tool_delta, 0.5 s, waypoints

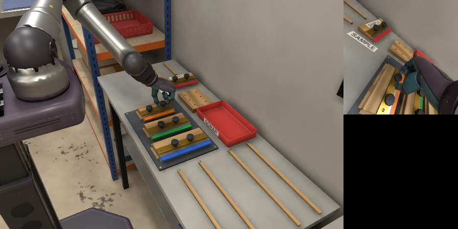R -32 647 919, 0 100 0, 89 0 46, 15, tips 15 25 124, 15 65 125, 7 45 69, -10 42 62, -21 41 56. Base. Camera 1552, 0 61 79, 100 0 0

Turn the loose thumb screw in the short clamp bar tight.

R500500500500500500491t485507500i516494500m500500500r500500500l500500500
